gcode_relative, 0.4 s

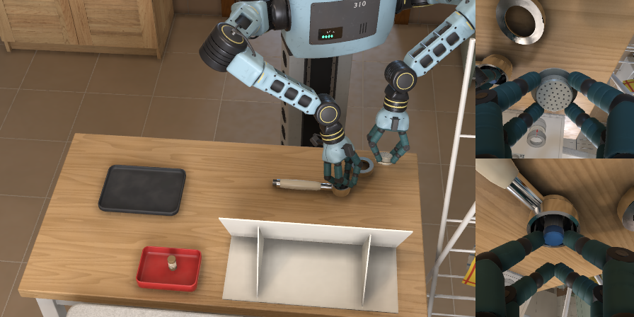R 479 -90 53, 36 22 -91, -52 85 0, 14, tips 19 -16 130, 19 15 130, -19 5 127, -19 -6 128. L 454 22 101, 32 -18 -93, 29 95 -9, 25, tips 19 20 131, 19 -21 131, -19 -19 131, -19 19 131. Base. Camera 1709 -601 1562, -67 12 -73, 21 98 -3

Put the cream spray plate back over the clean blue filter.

T1 G91 G1 X0.2 Y0.2 Z0.8 A0.0 B0.0 C0.0 S20.7
T1 M100 (thumb) 0.0 -13.9 3.8
T1 M100 (index) 0.0 20.5 7.5
T1 M100 (middle) 0.0 11.4 4.3
T1 M100 (ring) 0.0 -11.6 4.3
T2 G91 G1 X0.0 Y0.0 Z0.0 A0.0 B0.0 C0.0 S10.2
